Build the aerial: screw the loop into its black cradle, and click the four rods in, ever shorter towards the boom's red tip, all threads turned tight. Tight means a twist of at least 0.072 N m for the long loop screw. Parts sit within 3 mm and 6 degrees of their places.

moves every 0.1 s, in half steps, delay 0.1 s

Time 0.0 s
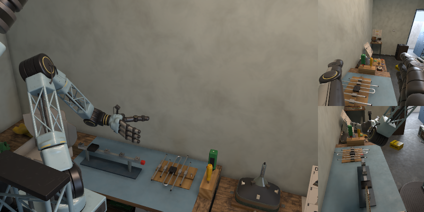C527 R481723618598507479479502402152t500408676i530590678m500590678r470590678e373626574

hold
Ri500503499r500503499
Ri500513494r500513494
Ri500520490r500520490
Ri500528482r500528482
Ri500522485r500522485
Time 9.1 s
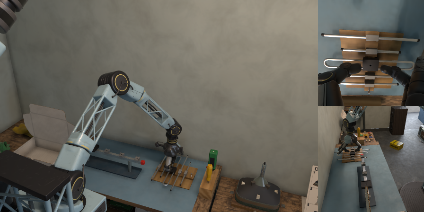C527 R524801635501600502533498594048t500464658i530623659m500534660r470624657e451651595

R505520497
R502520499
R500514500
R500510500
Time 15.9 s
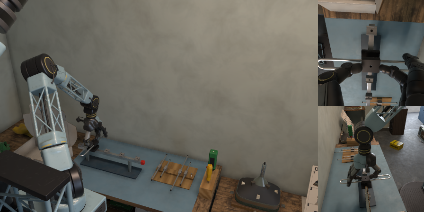C527 R406774655501600500534499594041t500466659i530595676m500530661r470595676e374627575

R492512502
R492514502502500499500
R494512501
R496512500
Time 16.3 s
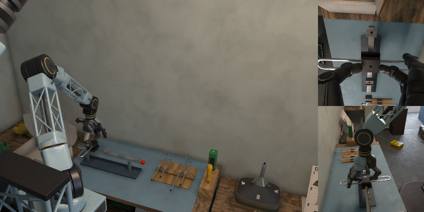C527 R405777655501600501534499594041t500466659i530595676m500530661r470595676e373628576

R498512501
R500510500
R501508497
R501510497
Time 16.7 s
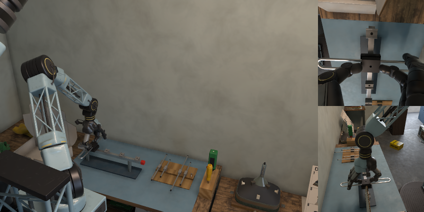C527 R404779655501600501534498594041t500466659i530595676m500530661r470595676e373629577

R500508500
R501508502
hold
hold
R500502500
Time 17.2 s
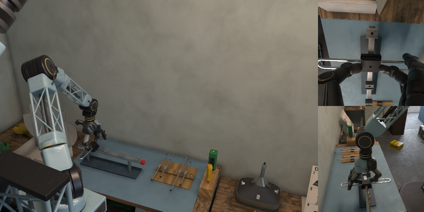C527 R404779655501600501534499594041t500466658i530595676m500530660r470595676e373629578

R502498499
R503498501
R504498500
R504500500
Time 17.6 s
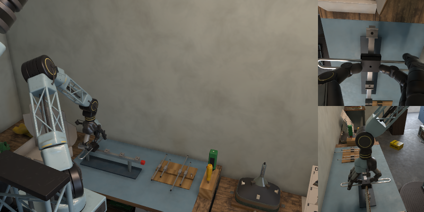C527 R404779655501600501534499594041t500466658i530595676m500530661r470595676e373629577

R502504499
R500506500
R500506500
hold
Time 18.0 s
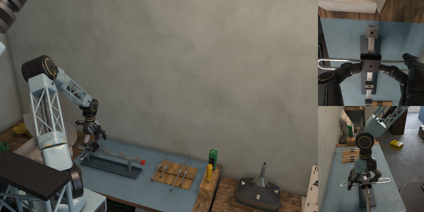C527 R404780655501600501534499594041t500466658i530595676m500530661r470595676e373630578

hold
Rt500505498m500492497
R502500499t500499500m500499500
Rm500501500
R502498499
R500492500t500498500m500502500
R504484500502500499500i500504498m500503500r500504498
R526472493515500499500i500515492r500515492
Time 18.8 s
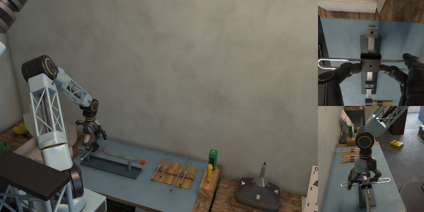C527 R405779655501600501534498594043t500465658i530595676m500531661r470595676e374628577

R551464485530500500500i500517491r500517491e547440453
R576458476536500499500i500516490r500516490
R587458477534500496500t500501500i500516489r500515490e584434445
R593460479529500494500i500512490r500513490e582446450
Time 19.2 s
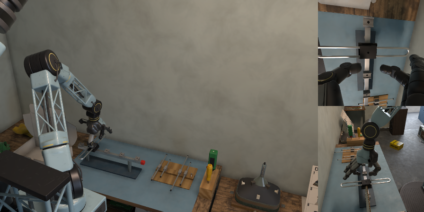C527 R415772653502598519534482592046t500464658i530611667m500533661r470611667e383618569

R594460478521500493500i500509493m500500499
R598464476511502492500
R601470477505502493500r500504496
R600482479501500493500
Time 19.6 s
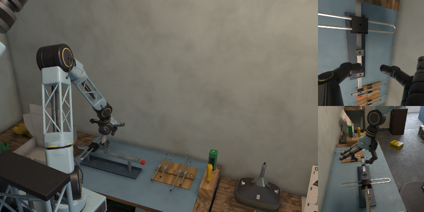C527 R438763648507593535533465588045t500465658i530625657m500533660r470621660e403608558

R604494479499502494500
R604508479498502492500
R603518480496502493500e547512521
R601528481497500495500e552518527
